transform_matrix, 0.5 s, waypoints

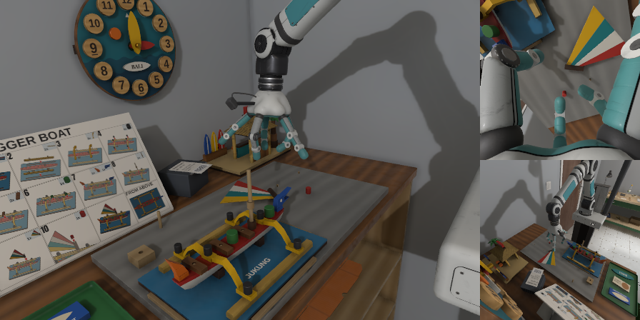R 591 -18 171, 1 14 -99, 16 -98 -13, 64, tips 0 -48 147, 113 -36 129, 22 29 139, -21 28 137, -113 -37 129. Base. Camera 119 589 432, 64 -69 -35, -75 -66 -6
matrix: 0.988 0.155 0.009 0.591 0.153 -0.979 0.137 -0.018 0.030 -0.134 -0.991 0.171; gripper: 0.064; thumb: 0.000 -0.048 0.147; index: 0.113 -0.036 0.129; middle: 0.022 0.029 0.139; ring: -0.021 0.028 0.137; little: -0.113 -0.037 0.129
base: 0.000 0.000 0.000

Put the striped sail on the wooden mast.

matrix: 0.941 -0.330 0.072 0.613 -0.337 -0.927 0.166 -0.060 0.012 -0.181 -0.983 0.119; gripper: 0.037; thumb: 0.000 -0.027 0.133; middle: 0.015 0.020 0.133; ring: -0.014 0.020 0.133; little: -0.114 -0.037 0.128
